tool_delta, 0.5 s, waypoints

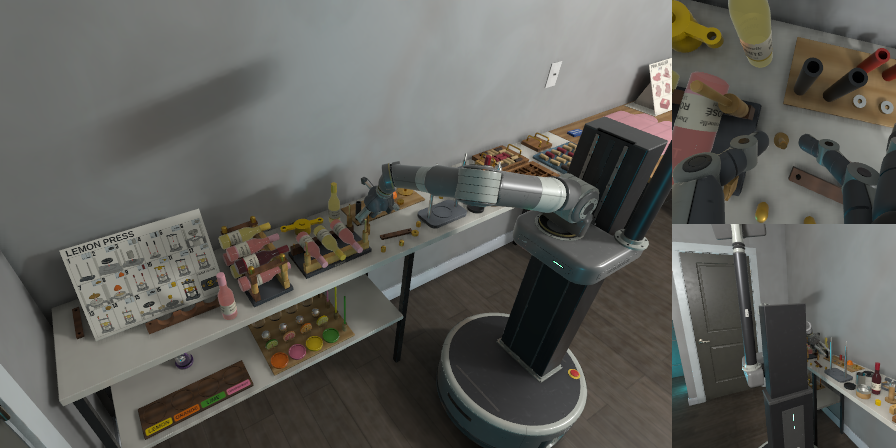R 114 1020 1338, -25 90 35, 77 -4 64, 34, tips 0 -30 175, 30 122 159, 0 28 178, -30 124 157. Base. Camera 1906, -1 62 79, 100 1 0

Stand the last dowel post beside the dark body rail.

R480498539500500500499t500500500i500503497m500500500r500500500 B500500500
